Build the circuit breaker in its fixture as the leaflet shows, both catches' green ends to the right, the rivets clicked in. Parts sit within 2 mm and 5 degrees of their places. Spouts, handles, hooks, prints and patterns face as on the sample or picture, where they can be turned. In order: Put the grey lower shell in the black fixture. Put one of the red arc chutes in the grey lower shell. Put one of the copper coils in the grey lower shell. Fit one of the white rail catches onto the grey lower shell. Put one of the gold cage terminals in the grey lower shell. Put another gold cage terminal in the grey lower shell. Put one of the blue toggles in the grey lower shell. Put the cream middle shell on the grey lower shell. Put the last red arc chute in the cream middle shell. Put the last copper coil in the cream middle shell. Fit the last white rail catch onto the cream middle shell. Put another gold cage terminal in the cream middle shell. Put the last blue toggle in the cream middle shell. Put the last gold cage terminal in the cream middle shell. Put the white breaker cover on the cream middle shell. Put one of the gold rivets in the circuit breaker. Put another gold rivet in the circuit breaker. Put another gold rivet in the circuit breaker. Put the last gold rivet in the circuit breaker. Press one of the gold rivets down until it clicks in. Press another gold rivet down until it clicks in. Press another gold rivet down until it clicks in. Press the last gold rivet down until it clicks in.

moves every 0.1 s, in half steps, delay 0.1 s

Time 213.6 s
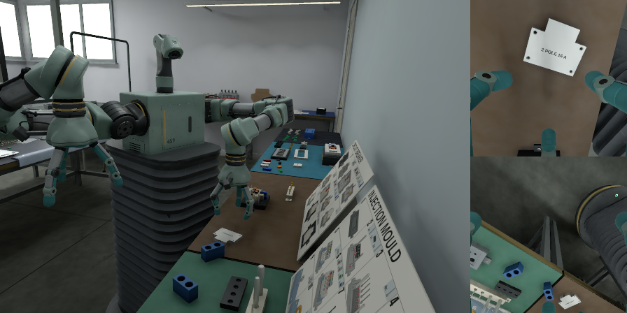C515 R416561404500600500515500599142t500418647i571541647m429541647e354531420 L501603463500600502405501469085t500550647i544475647m456475646e537532521

L493534474
hold
hold
hold
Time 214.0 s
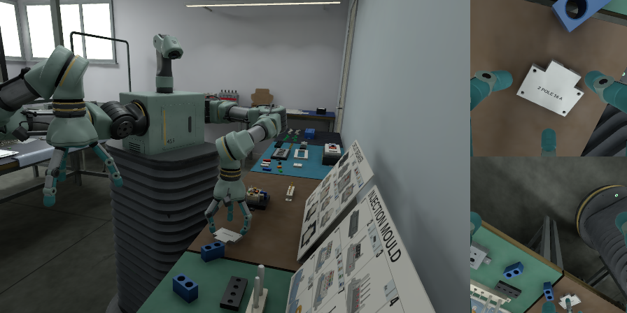C515 R416561404500600500515500599142t500418647i571541647m429541647e354531420 L498610455500600500411500455085t500550647i544475647m456475646e532538516

hold
L499510503
L499522503
L500532504
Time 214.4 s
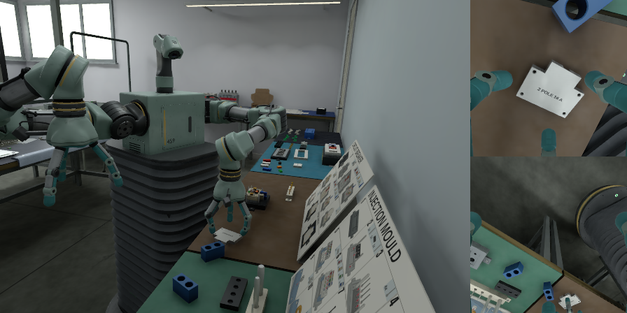C515 R416561404500600500515500599142t500418647i571541647m429541647e354531420 L498610455500600500411500455085t500550647i544475647m456475646e532538516

L499534503
L499530503
L499526503
L499516503
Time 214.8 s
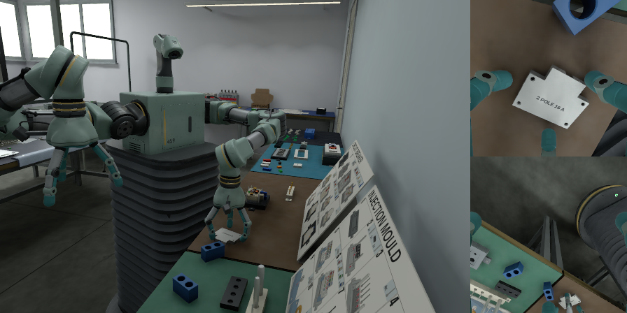C515 R416561404500600500515500599142t500418647i571541647m429541647e354531420 L498616455500600500411500455085t500550647i544475647m456475646e532542515

hold
hold
Lt500496500i496502500m504502500
Lt500488500i489506500m511506500
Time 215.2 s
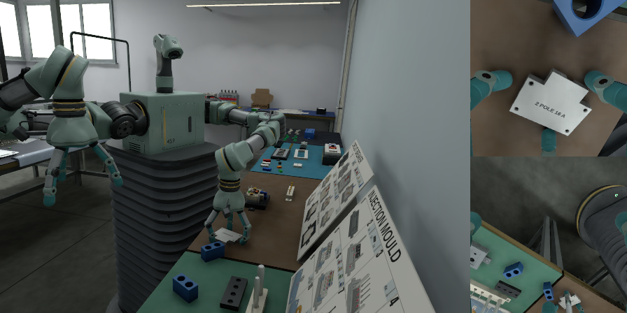C515 R416561404500600500515500599142t500418647i571541647m429541647e354531420 L498618455500600500411500455085t500550647i544475646m456475646e532543515

Lt500488500
L499500503500500500500t500488500i490506500m510506500
Lt500498499i500500499m502502500
Lt500495498i499500499m506505499
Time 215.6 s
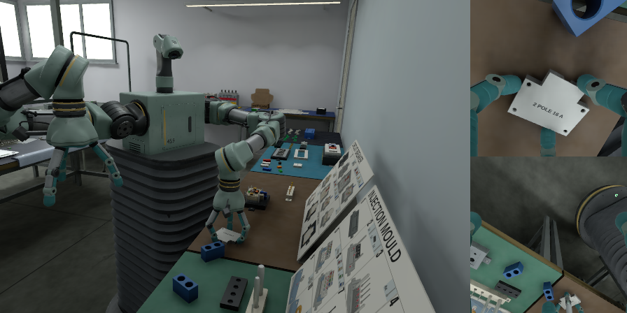C515 R416561404500600500515500599142t500418647i571541647m429541647e354531420 L498618455500600500411500455069t500542648i535480647m461476647e532543515

L500498504t500492498i495502499m510508498
L502484506500498500500t500492498i493504499e501502502
L503466512500494500500t500492499i493504499m511508498e509488506
L511446536498474501500m511509498
L521434565500452500500
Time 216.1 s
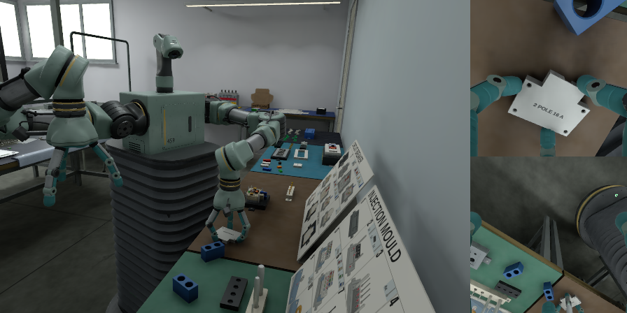C515 R416561404500600500515500599142t500418647i571541647m429541647e354531420 L498616455500600500411500454068t500541647i533480646m461476646e532543515

L536430603500422500500
L545434633500400500500
L555448655500386500500t500491498m509509498e591500627
L556458664500378500500e586512637
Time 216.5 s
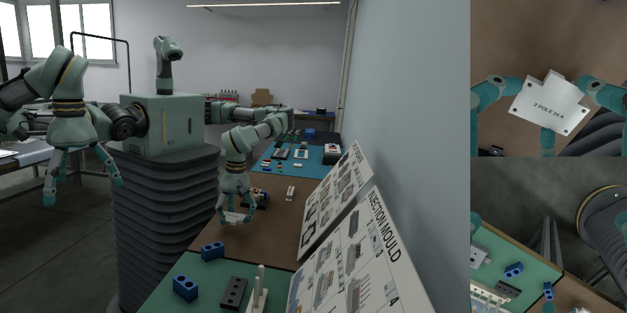C515 R416561404500600500515500599142t500418647i571541647m429541647e355531420 L503606468500600500432500427068t500542647i533481646m461476646e542538526

L557468666502374499500e577522645
L558478667503372501500e567520652
L558486667503372501500e554528661
L556492664503374501500
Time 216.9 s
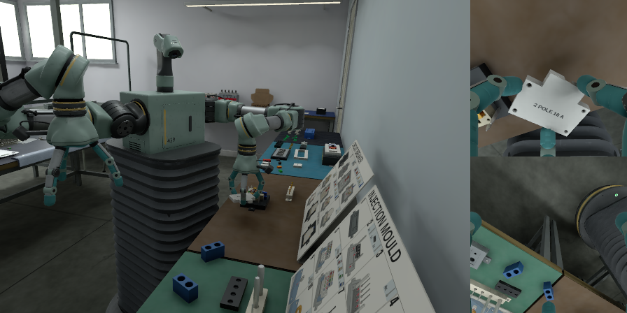C515 R416561404500600500515500599142t500418647i571541647m429541647e354531420 L512600494500600499493499400068t500541647i533481646m461477646e555540550

L549500649503386501500
L542508628502402499500
L530516590502432499500i495502499m509510498
L519520555500458500500
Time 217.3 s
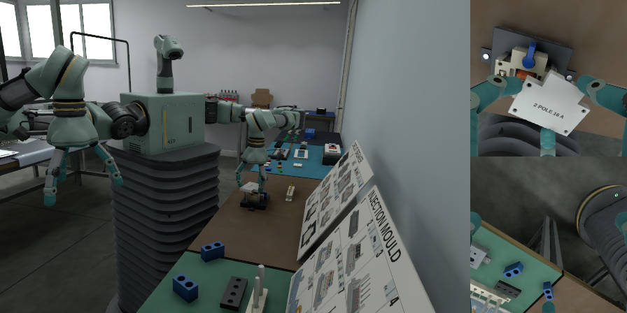C515 R417561404500600500515500599142t500418647i571541647m429541647e354531420 L520600518500600500555500417068t500541647i533481646m461477646e561545575

L507516526
hold
L500502504502498499500
hold
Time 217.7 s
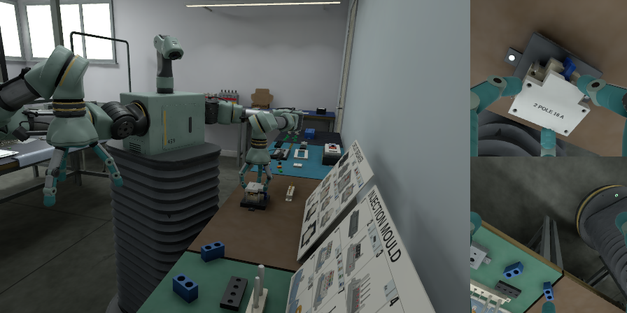C515 R416561404500600500515500599142t500418647i571541647m429541647e354531420 L523603525500600500570500428068t500542647i533480646m461477646e561548584

hold
hold
L501504502500502500500
L503510501
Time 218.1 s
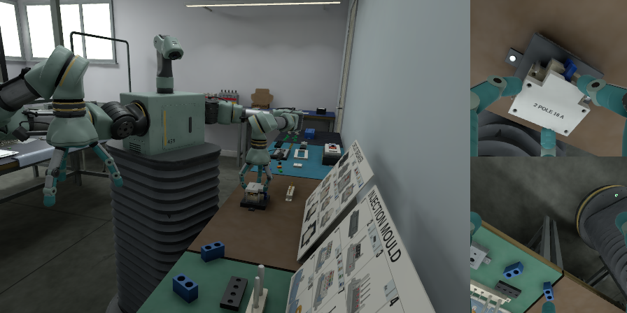C515 R416561404500600500515500599142t500418647i571541647m429541647e354531420 L523603525500600501570500429068t500542647i533480646m461477646e561548583

L503512501498504501500
L502510503
L502508503
L499510503
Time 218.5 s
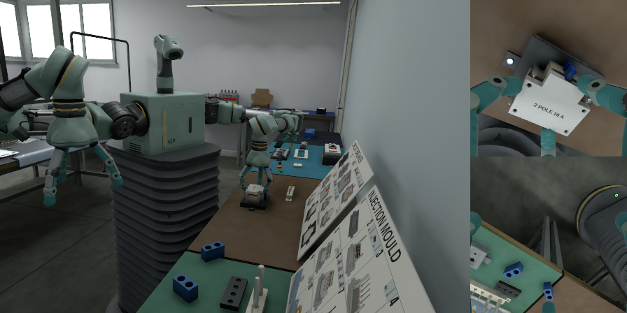C515 R416561404500600500515500599142t500418647i571541647m429541647e354531420 L523605525500600500569500427068t500542647i533480646m461477646e561549584

L499508503
hold
hold
hold
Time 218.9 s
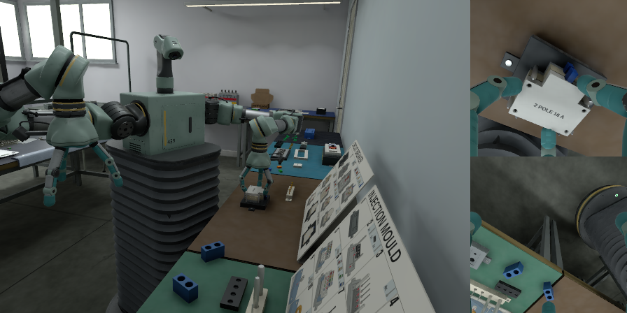C515 R416561404500600500515500599142t500418647i571541647m429541647e354531420 L523607525500600500569500427068t500542647i533480646m461477646e561550584

Lt500494499i497501500m507508499
Lt500498500i499500500m502503500
Lt500501500i501500500m499500500
Lt500502500i502499500m498499500
Lt500503500i503498500m498498500
Lt500504500i504498500m497498500
Lt500505500i507496500m496498500
Lm498499500
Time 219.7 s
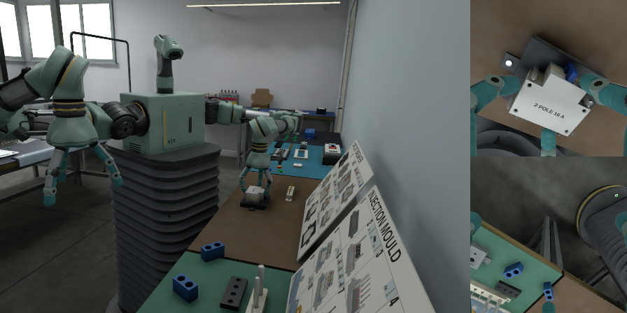C515 R416561404500600500515500599142t500418647i571541647m429541647e354531420 L523607525500600500569500427075t500545647i536478646m458475647e561550584

Lm501501500
hold
L499496503i502500501
L499486503
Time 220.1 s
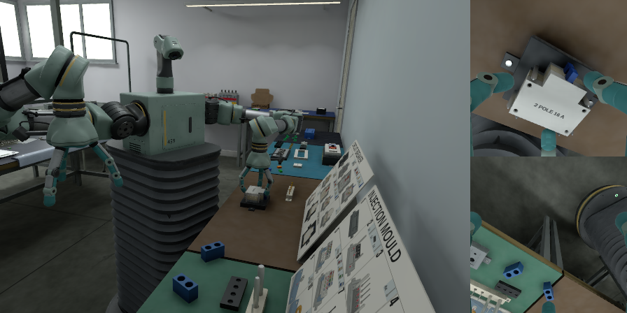C515 R416561404500600500515500599142t500418647i571541647m429541647e354531420 L523607525500600500569500427082t500549647i541475646m457475647e561550584

L499472503i501500500
L501462502
L499460503
L499470503
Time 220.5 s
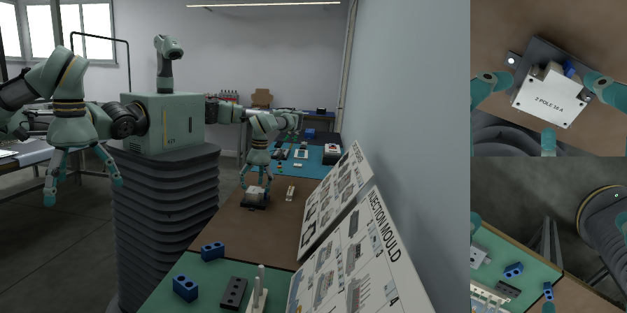C515 R416561404500600500515500599142t500418647i571541647m429541647e354531420 L523603525500600500569500427083t500549647i543475646m457475647e561548584

hold
hold
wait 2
L508490505500506500500t500492500i493504500m507504500
L521480510500514500500t500488500i490506500m510506500
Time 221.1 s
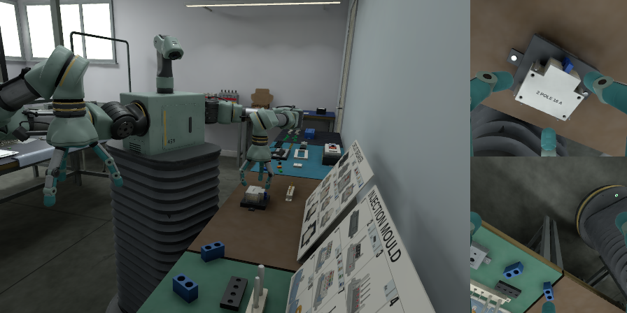C515 R416561404500600500515500599142t500418647i571541647m429541647e354531420 L523600525500600500569500427083t500549647i543475646m457475647e561546584

L552476521500530500500t500488500i490506500m510506500
L584478534500548500500t500488500i490506500m511506500
L616488544500566500500t500487500i490506500m511506500
L635500551500578500500t500487500i490506500m511506500
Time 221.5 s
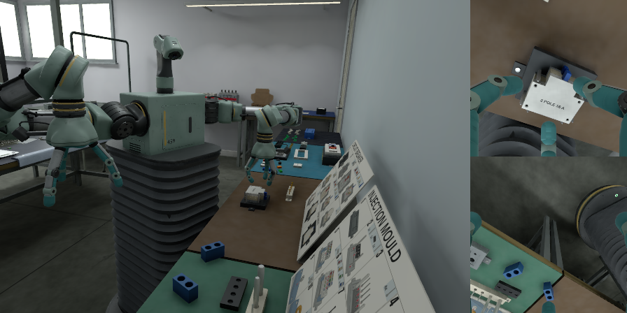C515 R416561404500600500515500599142t500418647i571541647m429541647e354531420 L530597527500600500559500419058t500536647i532481646m468481647e561542590

L635518551499580498500t500487500i490506500m511506500
L621532548499572498500t500494500i490506500m510506500
L588538536499554498500t500494500i494503500m505503500
L556538524499534498500i495502500m505503500
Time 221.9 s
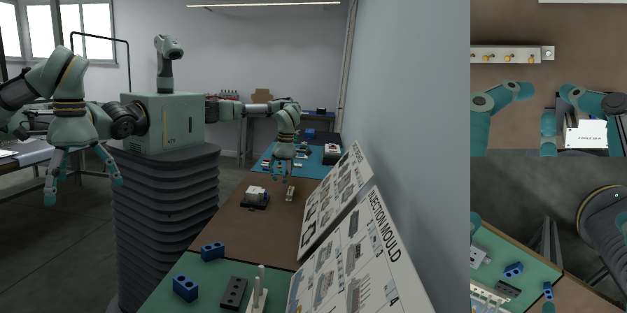C515 R417561404500600500515500599142t500418647i571541647m429541647e354531420 L551599535500600500521500402029t500521647i521488647m480488647e559539605

L525526513t500497499i498501499m503502499
Lt500494497i493504497m508505496
L501502502500502500500t500500499i498501500m501501500
Lt500501501
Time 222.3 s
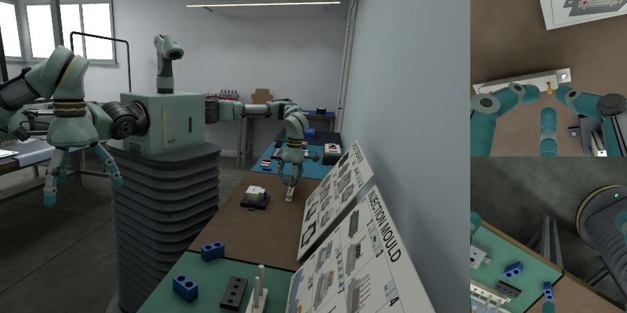C515 R417561404500600500515500599142t500418647i571541647m429541647e354531420 L558604538500600500506500400018t500516646i516491646m486492646e558540608

L498498501
Lt500501501
L497504502
L495512503
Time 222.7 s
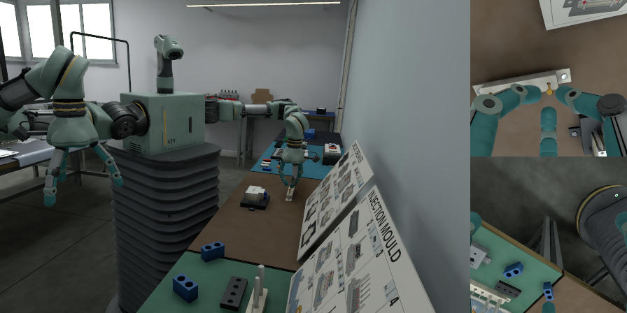C515 R417561404500600500515500599142t500418647i571541647m429541647e354531420 L558604538500600500506500400018t500517647i515491646m486492647e558540608

L495522503
L495528503
L497532502
L498530501
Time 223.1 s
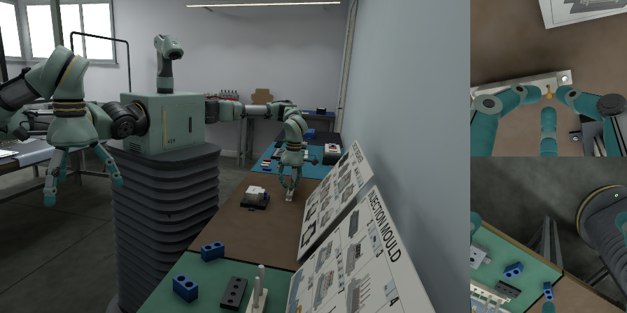C515 R416561404500600500515500599142t500418647i571541647m429541647e354531420 L557608538500600500506500400018t500517647i515491646m486492647e558542608

L498522501
L499512503
L499504503
hold
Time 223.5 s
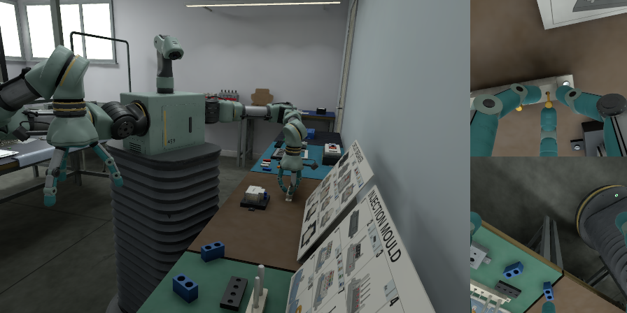C515 R417561404500600500515500599142t500418647i571541647m429541647e354531420 L557612538500600500506500400018t500517647i515491646m486492647e558544607

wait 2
Lt500495500i496503500m505503500
hold
Lt500495500i496503500m505503500
Lt500495500i495503500m505503500
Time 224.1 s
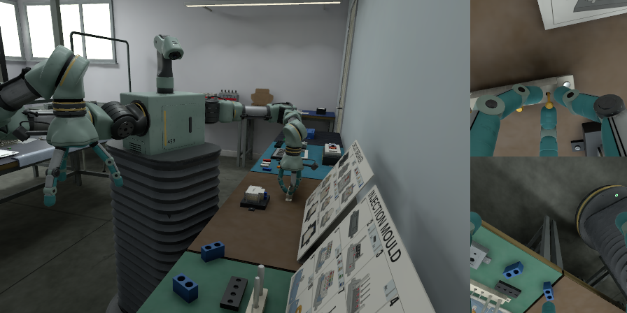C515 R416561404500600500515500599142t500418647i571541647m429541647e354531420 L557612538500600500506500400012t500514647i513493647m488493647e558544608

Lt500495500m505503500
Lt500495500i495502500m505503500
Lt500495500i495503500m504502499
Lt500498499i498501499
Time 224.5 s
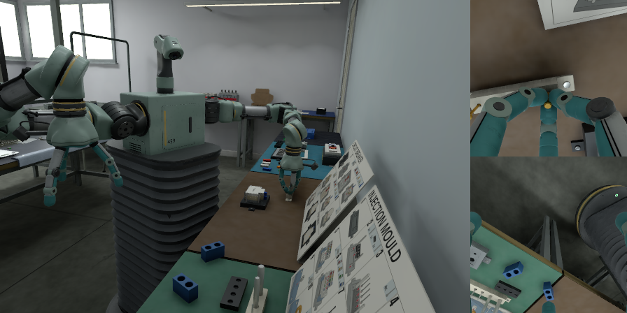C515 R416561404500600500515500599142t500418647i571541647m429541647e354531420 L557612538500600500506500400002t500509647i509495647m493496648e558544608

Lt500496497i494504496m507504495
Lt500496497i494504495
L498490501
L498474501m506503497
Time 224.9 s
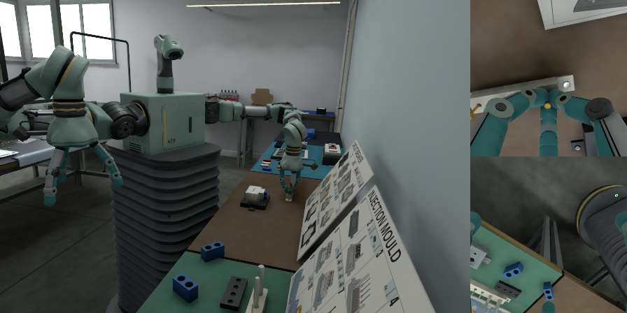C515 R416561404500600500515500599142t500418647i571541647m429541647e354531420 L557612538500600500506500400000t500508647i508496647m494497647e558544608

L491452497
L475432490
L442424476
L402424456
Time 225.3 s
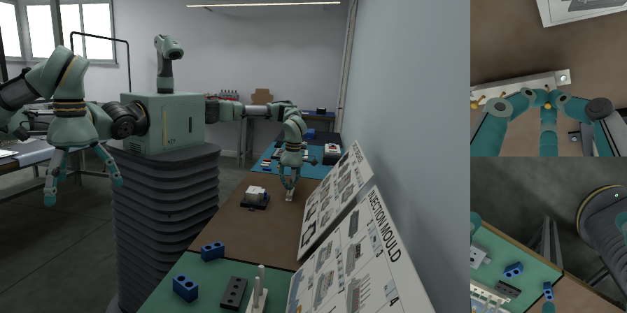C515 R417561404500600500515500599142t500418647i571541647m429541647e354531420 L556606537500600500506500400000t500508647i508496646m494497647e558541607

L367438441
L346456431
L342474428
L347492432
